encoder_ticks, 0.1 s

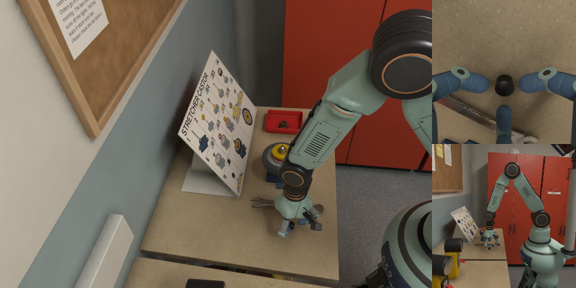R joints 28 24 132 7 18 -24, 309 -170 18, 1 -1 -100, 98 -17 1, 36, tips 0 -26 133, 23 13 133, -22 13 133. Torso joints 308. Base. Camera 499 322 886, -2 -70 -71, -98 14 -11
2362,2325,3555,2125,2252,1776,36,0,-26,133,23,13,133,-22,13,133,308,0,0,2048

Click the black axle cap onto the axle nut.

2361,2350,3554,2134,2227,1767,36,0,-26,133,23,13,133,-22,13,133,308,0,0,2048
